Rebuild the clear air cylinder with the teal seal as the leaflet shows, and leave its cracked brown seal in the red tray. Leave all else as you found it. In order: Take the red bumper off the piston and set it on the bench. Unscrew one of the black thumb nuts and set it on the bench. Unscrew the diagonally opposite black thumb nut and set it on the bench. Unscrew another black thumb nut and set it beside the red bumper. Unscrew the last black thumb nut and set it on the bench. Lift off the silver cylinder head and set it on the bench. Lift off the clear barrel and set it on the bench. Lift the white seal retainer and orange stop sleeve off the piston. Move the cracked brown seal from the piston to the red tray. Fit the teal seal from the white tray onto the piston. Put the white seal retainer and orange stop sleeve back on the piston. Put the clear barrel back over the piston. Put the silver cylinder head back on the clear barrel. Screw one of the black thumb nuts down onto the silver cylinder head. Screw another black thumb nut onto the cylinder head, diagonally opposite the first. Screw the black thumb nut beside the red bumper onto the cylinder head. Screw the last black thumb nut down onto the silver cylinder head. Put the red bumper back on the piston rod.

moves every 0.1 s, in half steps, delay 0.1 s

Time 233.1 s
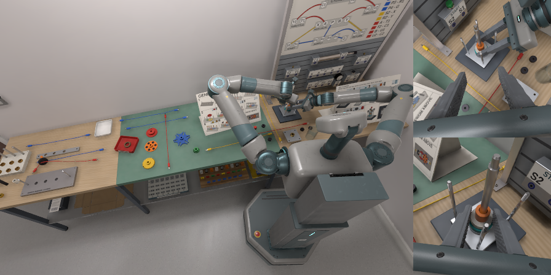C555 R616782504437564543557500582040e734711447 L601746478531584545582500443061e496678445

hold
hold
hold
hold
R498474498e494472501
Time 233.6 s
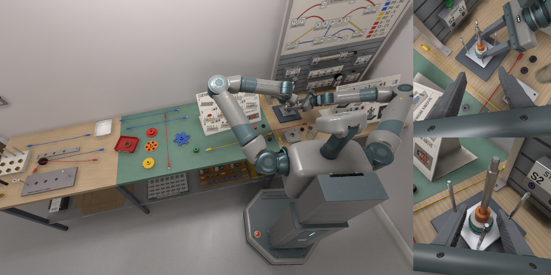C555 R616782504437564543557500582057e734711447 L601746477531584545582500443061e496678445

R500446498500500500503e493444497 L503500496500502500500
R501404496498496498500 L519506483495514505500
R505376495495494493506 L540516469488530510505
R507366497494492489500e475352473 L559522458485544513500
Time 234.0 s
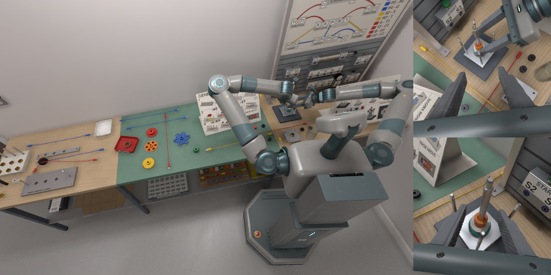C555 R616773504437565542556500583066e734704446 L602747476531585542580500440061e497678445

R509370498492490486500e485394473 L568528454483550517500
R509376496491488484506e495446481 L572528453482554519504
R512366492489484482500 L584534443481564525500
R516352489488482479507 L598540435482574531504
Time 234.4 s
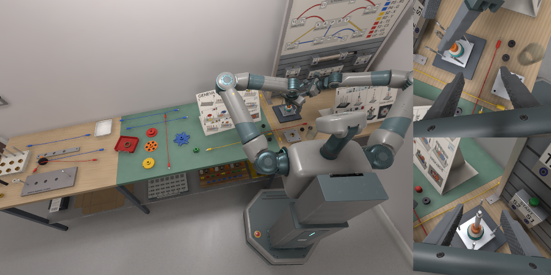C555 R618749505441572535550499586072e732684441 L615752468531593522556501417070e510679453

R526340482486478477500 L610544425483584537500e669512554
R539342475484476475508 L617546420486588540504
R572366465485476471500 L619548419492588541500
R606398457487476471507 L613548422496586540500
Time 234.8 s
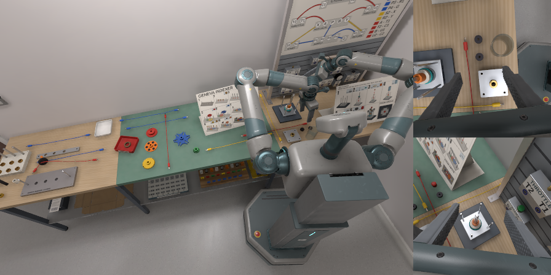C555 R623727503447581524541500591087e730677439 L631759458517598504517501402078e531680459

R634440448489478471500e534482458 L585552439500566531500
R651470445489478471506e548496452 L555552459502544521500
R657490444491480472500e554506449 L524540480
R657498444491480470506e554512449
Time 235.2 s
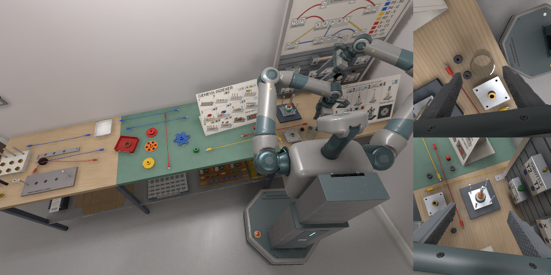C555 R645717495458590513529500596100e735672432 L645767449500600500481500402078e561684461

R657502444493482470500e557518448
R661502443493482470507e555520447
R663502444493482470500e553520445
R663502444493482470506e549520444
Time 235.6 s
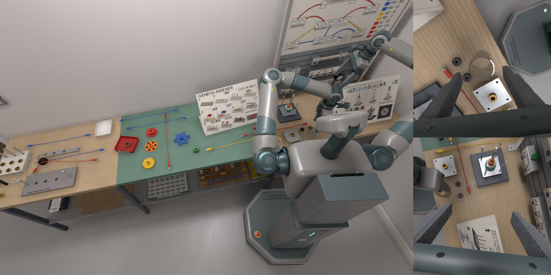C555 R671716486471595506518499598113e745675423 L645769448500600500480500402078e563685461

R663502445495482471500e547522444 L498498498
R661502445495482471506e545524443
R659502445497482471500e545528443
R655502446497482471503e543530445
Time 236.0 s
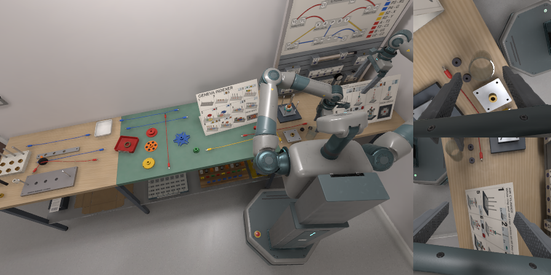C555 R697716477485599502507499600125e753678413 L646769448500600500480500402078e563685461

R635502452499484473500e536526450
R609502462498488477500e525510454
R570502477e514502468
hold
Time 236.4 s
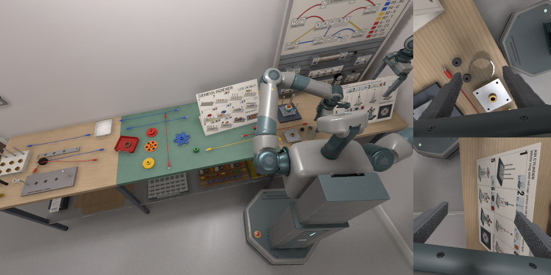C555 R719716470497600500498500600128e760682403 L646769448500600500480500402078e563685461

hold
hold
R498500498500500498500
hold
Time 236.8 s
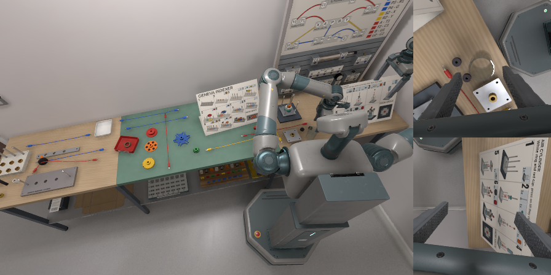C555 R721717469499600500497500600128e761682401 L645769448500600500480500402078e563685461

hold
R498498498 L498516498
L498534498
L498556500
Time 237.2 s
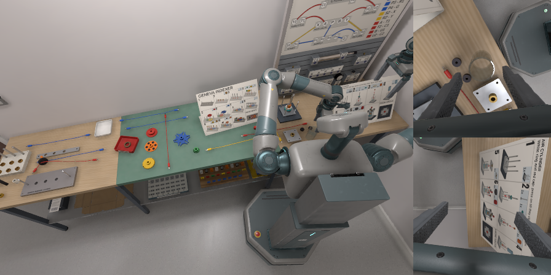C555 R721717469500600500497500600128e761682401 L646770448500600500480500402078e563686462

L498564500
L498566500
L498558498
L498538498
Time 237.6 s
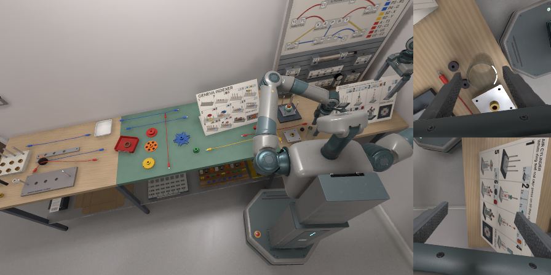C555 R722717469500600500497500600128e761682401 L646782449500600500480500402078e565693464

hold
hold
hold
L498500500500500500475
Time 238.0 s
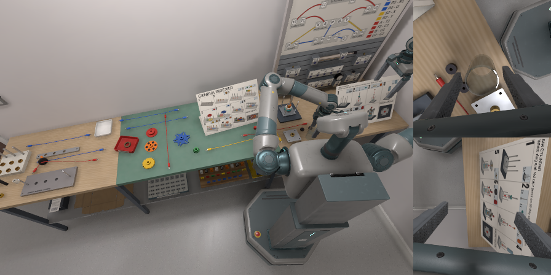C555 R722717469500600500497500600128e761682401 L646784449500600500480500402078e565695464

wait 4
L498498498500500500493
L498498498500500500504
hold
hold
hold
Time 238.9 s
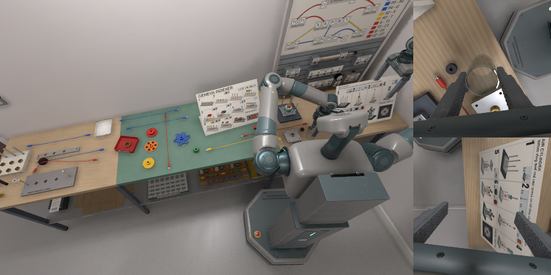C555 R722717469500600500497500600128e761682401 L646785449500600500480500402057e565695464

hold
L498476498
L496452501500502500500
L488418520500514500500
L476394542500530500500
L463382566500548500500
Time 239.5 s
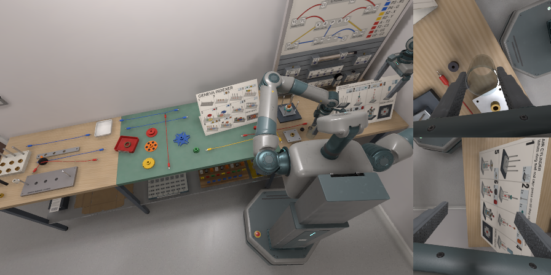C555 R722717469500600500497500600128e761682401 L645779450500600500478500403057e564692463

L455378585500558500500e440464495
L450378594500566500500e444468493
L449378598500568500500e452472493
L447380598500568500500e461476493
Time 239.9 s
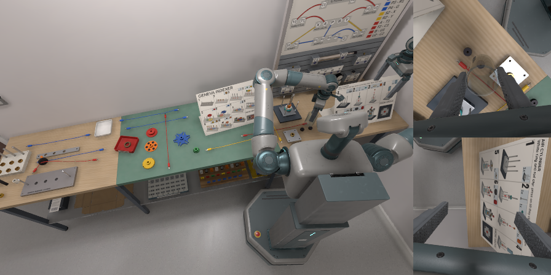C555 R721717469500600500497500600128e761682401 L639759462500600500450500413057e554685462

L447382598500570500500e471478492
L444388603500570500500
L442398611502572500500
L437424618502570500500
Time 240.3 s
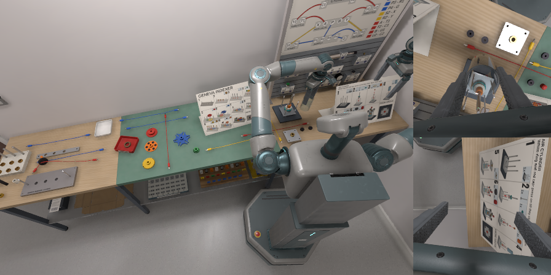C555 R722717469500600500497500600128e761682401 L631740479500600499420500439057e548681461

L437454618502566500500
L446486600502552500500
L460508572502538500500
L478514539
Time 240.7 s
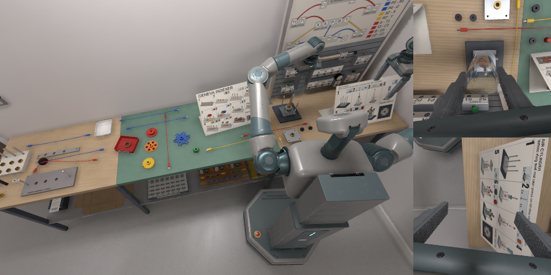C555 R722717469500600500497500600128e761682401 L621730498501600499404500472057e546682461

L489510516
hold
hold
hold
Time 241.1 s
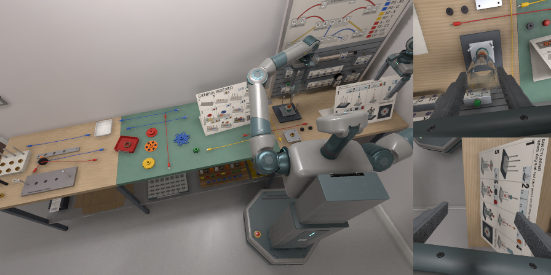C555 R722717469500600500497500600128e761682401 L618732503500600500402500481057e546684462

hold
L498522498
L498548498
L498584498
L496608497
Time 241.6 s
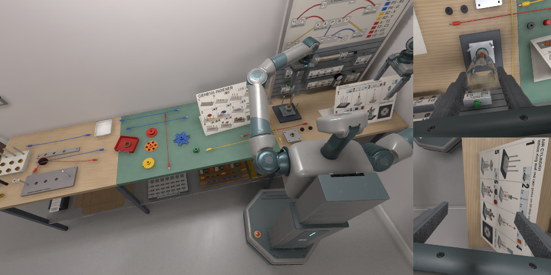C555 R722717469500600500497500600128e761682401 L619735503500600500402500481057e545686463

L496624497
L497626495
L499608496
L499588496e496546509
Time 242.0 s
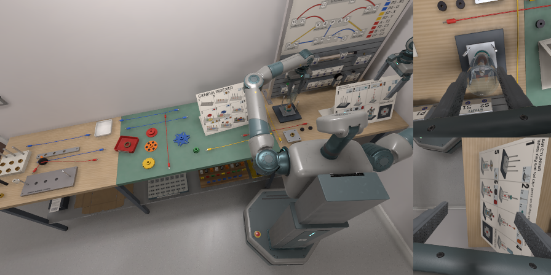C555 R721717469500600500497500600128e761682401 L618754503500600500402500481057e542696466

L498564498
L498550498
L498542498
L498540498
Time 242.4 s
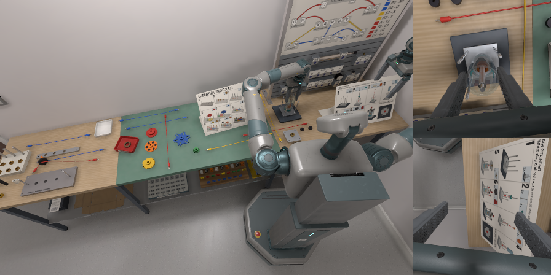C555 R722717469500600500497500600128e761682401 L619767503500600500402500481057e541703467

L498538498
L498534498
L496524497
L496514497500500500521
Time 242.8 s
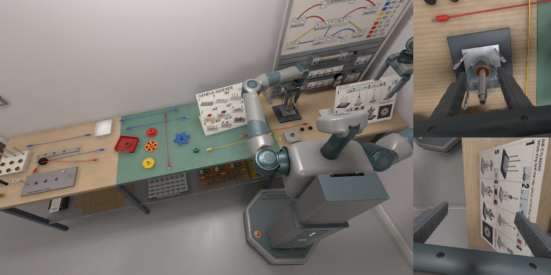C555 R722717469500600500497500600128e761682401 L619775503500600500402500481057e541707468

L498504498
hold
hold
hold
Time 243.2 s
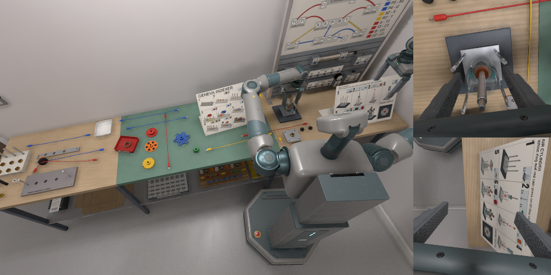C555 R722717469500600500497500600128e761682401 L618776503500600500402500481078e541708468

hold
L498476498
L498454498502500500503
L497418493
L498396479500500500505
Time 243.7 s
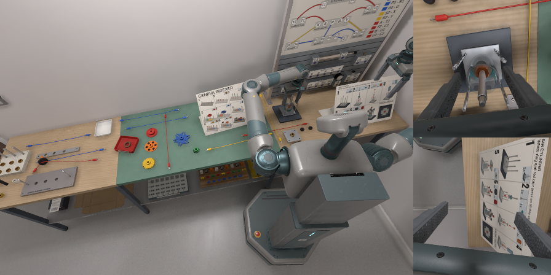C555 R722717469500600500497500600128e761682401 L619773503500600500402500481081e541706467

L495402442
L494426401500500500506
L492462370
L491490356500500500507e463478491
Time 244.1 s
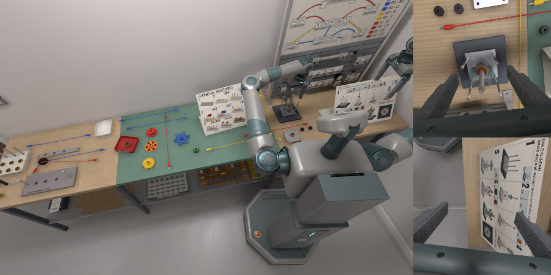C555 R722717469500600500497500600128e761682401 L618759496500600500402500481092e539698466

L490522351
L491548356498500500506
R498498498 L491574366
L493592378496500499504
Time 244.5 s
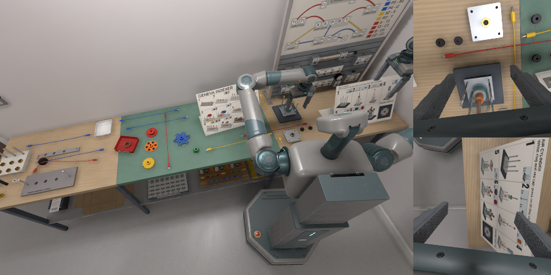C555 R722717469500600500497500600128e761682401 L617760473500600502402500481105e532695464

L492602393
L493600407
L494586434
L497568461e511540506
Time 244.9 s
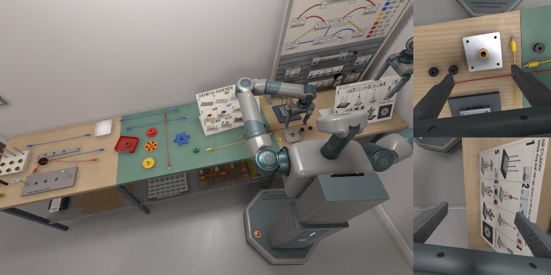C555 R722717469500600500497500600128e761682401 L616776455500600501402500481109e532703466

L497544481
hold
hold
hold
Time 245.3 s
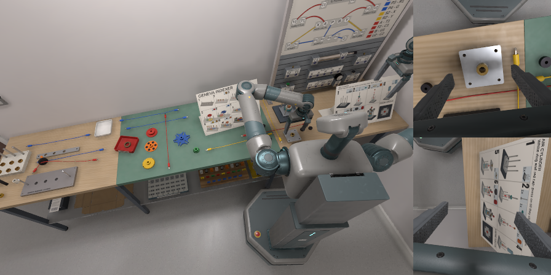C555 R722717469500600500497500600128e761682401 L616785450500600500402500481109e533708467

hold
L498514498
L498532498
L498550498
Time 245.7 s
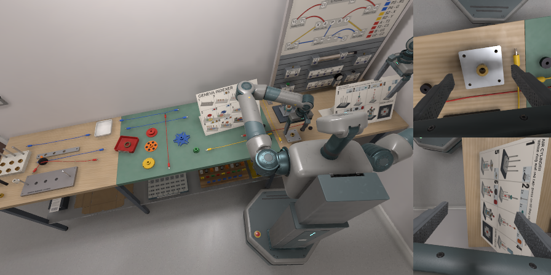C555 R722717469500600500497500600128e761682401 L616786450500600500402500481109e533708467

L498560500
L498560500
L498554500
L498536498
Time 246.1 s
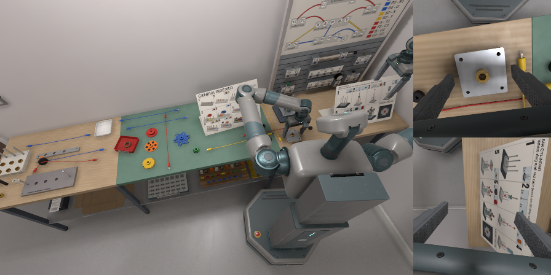C555 R722717469500600500497500600128e761682401 L616796450500600499402500481109e534715467

hold
hold
hold
hold
L498500498500500500460
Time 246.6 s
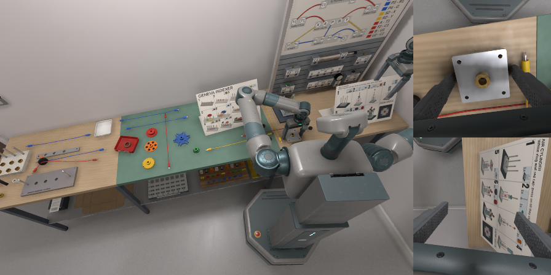C555 R722717469500600500497500600128e761682401 L616799450500600500402500481109e534718468

L498498498500500500460
L498498498500500500460
L498498498500500500490
L498498498500500500490
L498498498500500500490
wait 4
L498476498
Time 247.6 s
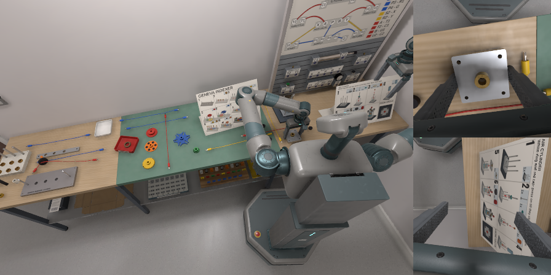C555 R722717469500600500497500600128e761682401 L616799450500600500402500481092e534718468

L498452502
L499414516
L500384531
L502366551e490416490
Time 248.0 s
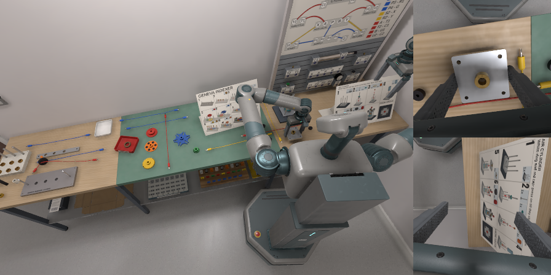C555 R722717469500600500497500600128e761682401 L616788453500600500402500481092e533711467

L502358565e494412487
L502358574
L502358578
L502362584
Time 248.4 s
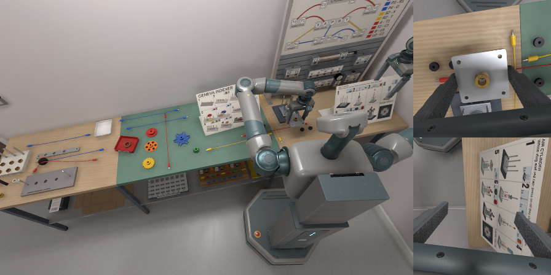C555 R722717469500600500497500600128e761682401 L617766464500600499402500481092e532698465

L503368592502500500500
L504388607
L505412623
L505444635
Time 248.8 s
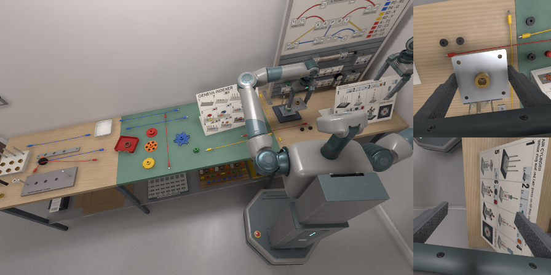C555 R722717469500600500497500600128e761682401 L618748479500600499402500481092e534691463

L504472637
L501500610
L500518577
L498518540
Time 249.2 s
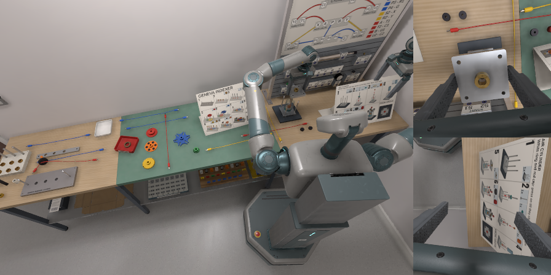C555 R722717469500600500497500600128e761682401 L619745501500600499402500481092e543691464

hold
hold
L498500500
hold
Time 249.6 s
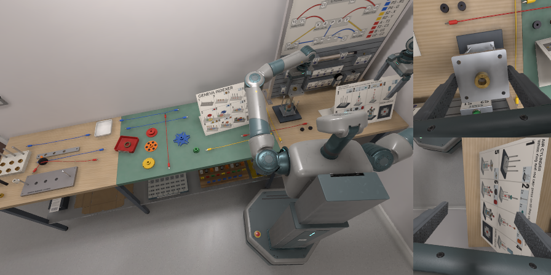C555 R722717469500600500497500600128e761682401 L619746503500600500402500481092e544692465

hold
hold
L499512496e502504500
L497528495
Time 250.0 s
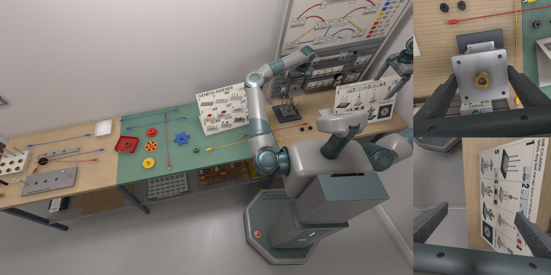C555 R722717469500600500497500600128e761682401 L619747503500600500402500481092e544692465

L496542497
L496550497
L498552498
L498552498
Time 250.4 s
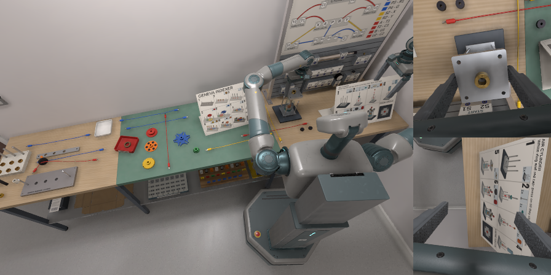C555 R722717469500600500497500600128e761682401 L618754503500600500402500481092e543695465

L498552498
L496548497
L496532497
hold
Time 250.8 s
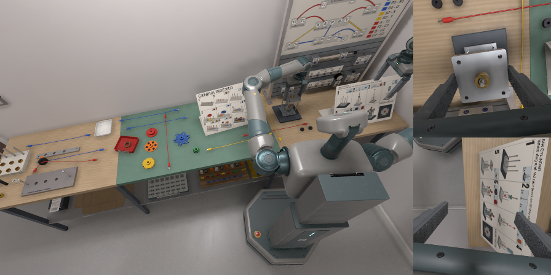C555 R722717469500600500497500600128e761682401 L618763503500600500402500481092e542700466

L498502498
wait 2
L498496498
hold
L498498498
L498502498
L498506498
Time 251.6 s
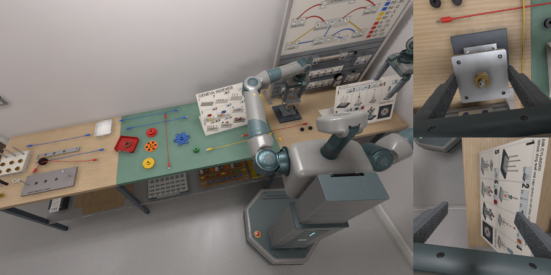C555 R722717469500600500497500600128e761682401 L618765503500600500402500481092e541702467

L498510498
L498510498
L498510498
L498510498
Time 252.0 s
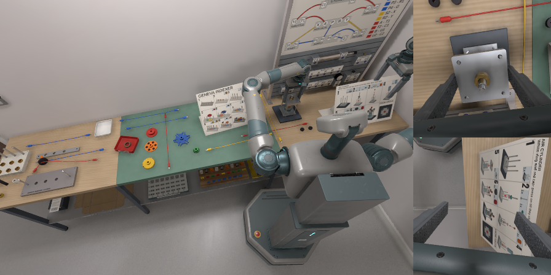C555 R722717469500600500497500600128e761682401 L619767503500600500402500481092e541703467

L498510498
L498508498
hold
hold
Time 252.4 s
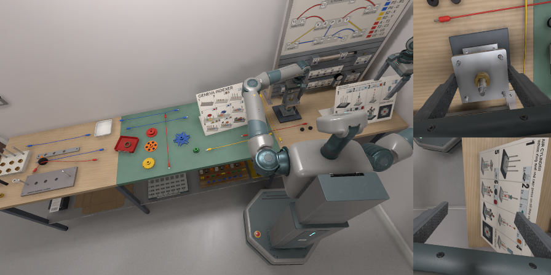C555 R722717469500600500497500600128e761682401 L618769503500600500402500481092e541704467

L496500497500500500518
hold
hold
hold
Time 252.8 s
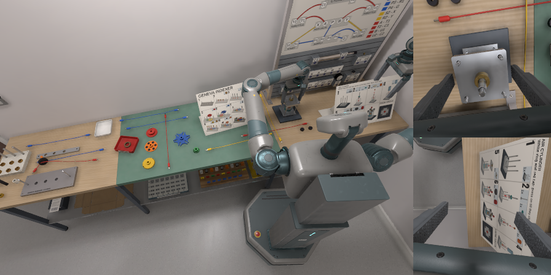C555 R722717469500600500497500600128e761682401 L618769503500600500402500481110e541704467

L498494498
L498474498
L501450492500494500489
L513434466500464500500
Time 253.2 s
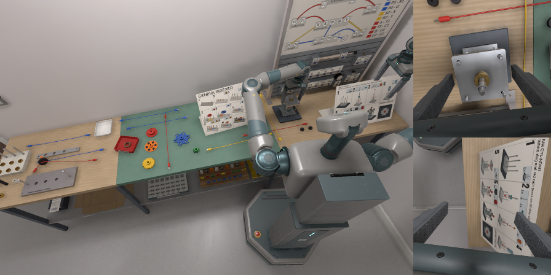C555 R722717469500600500497500600128e761682401 L618766503500600500402500480110e541702467

L526430436500428500476e512442488
L539444414500400500500e518410479
L543464402500386500487e527374464
L541492404500378500500e537364454
